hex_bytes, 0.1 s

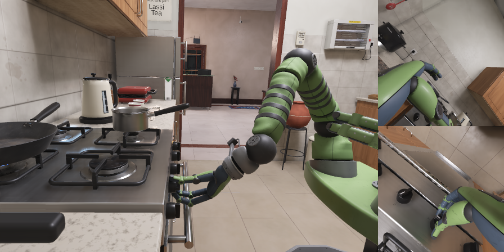R -28 312 590, -100 9 -4, 8 98 19, 33, tips 15 16 147, 23 63 144, 6 64 143. L 263 87 347, -54 -13 83, 76 34 55, 118, tips 15 27 141, 23 -110 144, 6 -110 144. Camera 1147, 1 23 97, 100 -3 0

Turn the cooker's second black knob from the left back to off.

8008008007F37FD642DAD80380E7F67FD7ED7F6800800800800800800800800800000800800800800800800800800800
